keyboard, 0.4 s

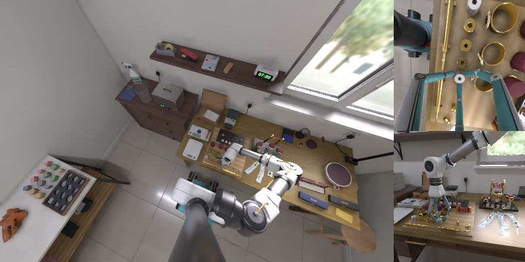R 236 1226 243, 0 100 0, 67 0 74, 29, tips 0 -21 199, 18 11 199, -18 11 199. Base. Camera 1256, 0 91 42, 100 0 0

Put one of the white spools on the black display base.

> x11 thumb 0 3 0 index -4 -3 0 middle 4 -3 0
